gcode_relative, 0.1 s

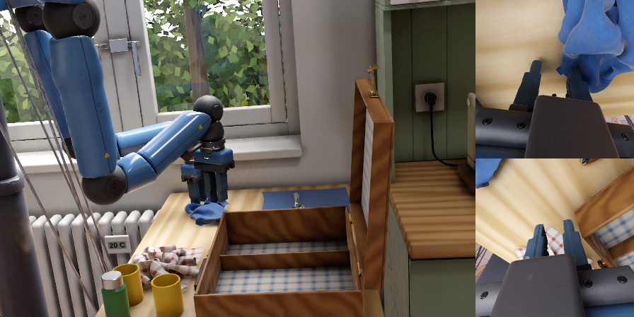R 385 -146 128, 0 0 -100, 45 -89 0, 24. L 438 126 22, 0 0 -100, -80 -60 0, 36. Base. Camera -185 -1514 659, 41 87 -28, 89 -45 -10

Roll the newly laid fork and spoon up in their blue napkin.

T2 G91 G1 X-2.7 Y-2.2 Z-1.5
